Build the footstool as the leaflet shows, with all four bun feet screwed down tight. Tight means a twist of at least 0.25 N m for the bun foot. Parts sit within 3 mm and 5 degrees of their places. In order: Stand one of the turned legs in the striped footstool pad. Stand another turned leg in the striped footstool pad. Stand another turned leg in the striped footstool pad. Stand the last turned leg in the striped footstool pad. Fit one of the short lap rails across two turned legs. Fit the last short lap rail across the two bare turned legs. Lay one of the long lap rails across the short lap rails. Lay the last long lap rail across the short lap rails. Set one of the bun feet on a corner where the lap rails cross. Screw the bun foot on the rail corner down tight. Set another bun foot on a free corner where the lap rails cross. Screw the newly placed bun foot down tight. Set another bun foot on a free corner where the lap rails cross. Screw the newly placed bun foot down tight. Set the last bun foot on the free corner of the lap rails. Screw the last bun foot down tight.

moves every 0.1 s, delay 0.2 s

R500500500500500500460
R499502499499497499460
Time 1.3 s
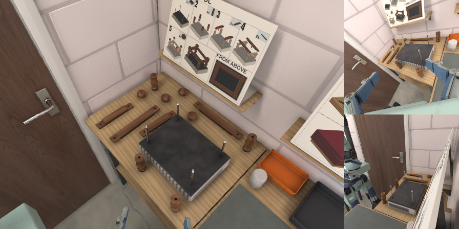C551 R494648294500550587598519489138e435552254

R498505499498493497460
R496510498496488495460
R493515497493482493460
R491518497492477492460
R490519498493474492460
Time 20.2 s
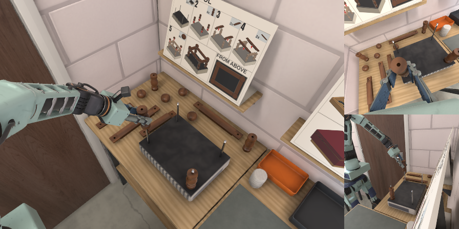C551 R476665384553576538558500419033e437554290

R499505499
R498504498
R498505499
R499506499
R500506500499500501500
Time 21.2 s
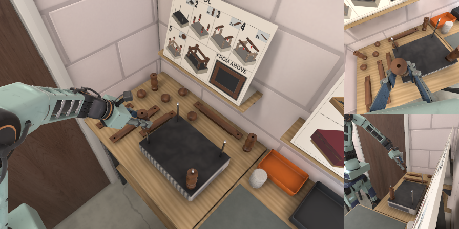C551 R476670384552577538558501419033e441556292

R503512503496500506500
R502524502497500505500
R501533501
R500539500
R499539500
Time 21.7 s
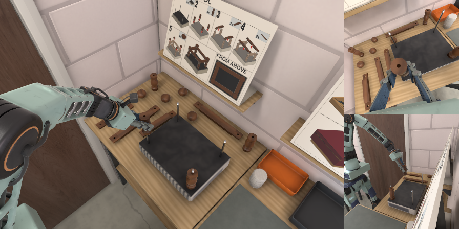C551 R477679384547581534558501418033e448561297

R500532500
R499525500
R499518500e512513509
R500513500
R500507500
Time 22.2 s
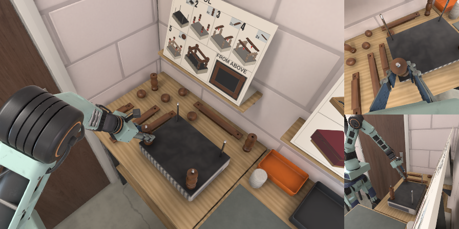C551 R477696384547581534558501418033e456571306

hold
hold
R500502500500500500528
hold
hold
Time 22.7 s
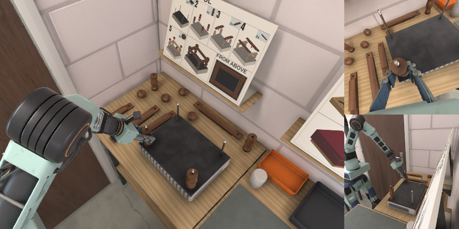C551 R477697384547581535558501419034e457572307

hold
R500499500
hold
R499496499
R497489497
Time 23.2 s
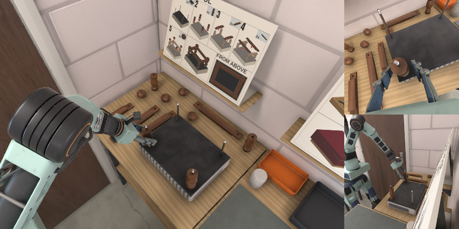C551 R477698384547581535558501419061e457572307

R494479496
R493470496
R498464501500498500500
R506462510500497499500
R509471524500496498500e497496495
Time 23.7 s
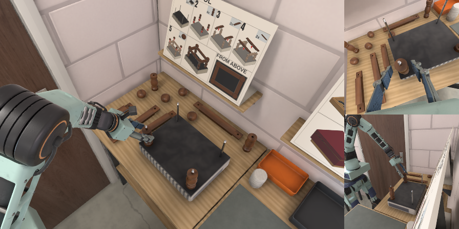C551 R475685383547581535559501419061e449563300

R507490539500495498500e512512513
R502507547501495498500e517523527
R495519548501495498500
R490523543502495498500
R489524538502496499500
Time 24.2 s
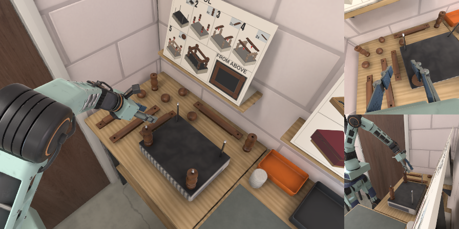C551 R477681403546579540566499425061e453570308

R490521530502497499500
R493516521502498499500
R496509512501498500500
R498504505
hold
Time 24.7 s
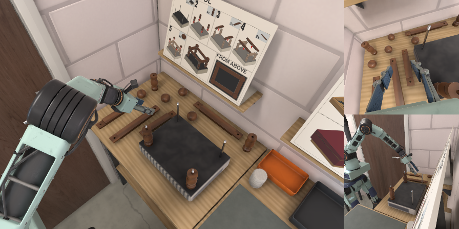C551 R473690418545578543570500428061e455581320

hold
hold
B502502500
B509509500
B517517500
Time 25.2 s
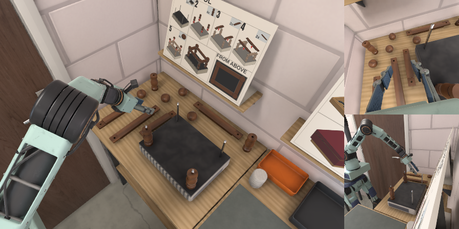C551 R472691418545578544570500429061e455581321

B524524500
B526526500
B525525500
B519519500
B511511500
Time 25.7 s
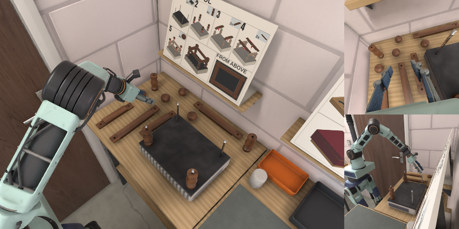C551 R473691436545578544570500429061e456581338

hold
hold
hold
hold
hold
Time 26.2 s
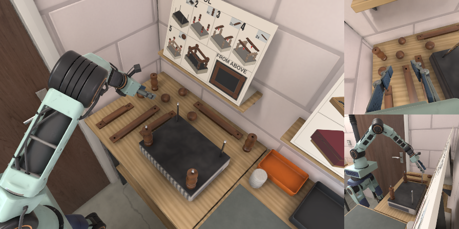C551 R473691439545578544570500429061e456581342

hold
R499499508500499500500
R499498518501498499500
R498498531501496499500
R497497541502495498500
R496497549502494498500
